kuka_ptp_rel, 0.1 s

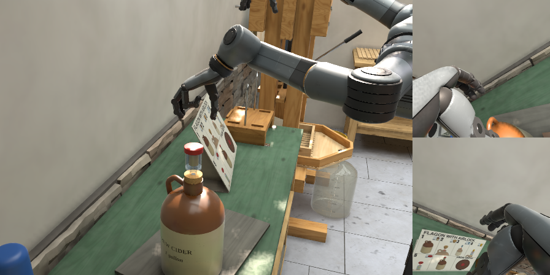R joints 103 41 -53 79 -109 100 -124, 558 31 1479, 0 0 -100, 100 0 0, 96, tips 17 -13 122, 29 106 123, 6 107 125, -18 107 121. L joints -16 88 16 125 57 -71 59, 503 452 1243, -1 2 -100, -90 -43 0, 69, tips 17 -4 124, 27 -89 125, 6 -90 125, -13 -40 67. Torso joints 864. Camera -71 1270 1622, 50 -76 -41, -83 -56 3

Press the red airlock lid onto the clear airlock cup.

L: PTP_REL {A1 1.65, A2 1.30, A3 -1.94, A4 0.09, A5 0.32, A6 0.38, A7 1.28}
L: GRIP(69.5)
